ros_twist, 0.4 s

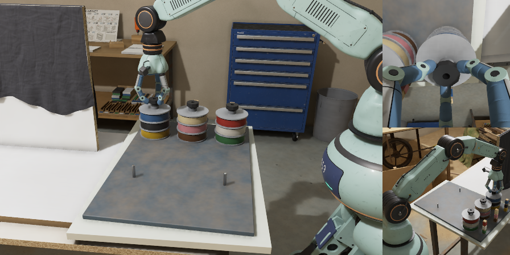R 601 -192 190, -1 0 -100, 79 -61 -1, 33, tips 0 -25 146, 20 13 146, -22 11 146. Base. Camera 411 840 554, 6 -91 -41, -100 -7 2

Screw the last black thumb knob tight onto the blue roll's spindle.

twist: {linear: {x: -0.001, y: -0.001, z: 0.000}, angular: {x: -0.02, y: 0.00, z: -2.25}}
gripper: {position: 0.018}
thumb: {thumb_x: 0.000, thumb_y: 0.000, thumb_z: 0.000}
index: {index_x: 0.000, index_y: 0.000, index_z: 0.000}
middle: {middle_x: 0.000, middle_y: 0.000, middle_z: 0.000}
cmd_vel: {linear: {x: 0.000, y: 0.000}, angular: {z: 0.000}}
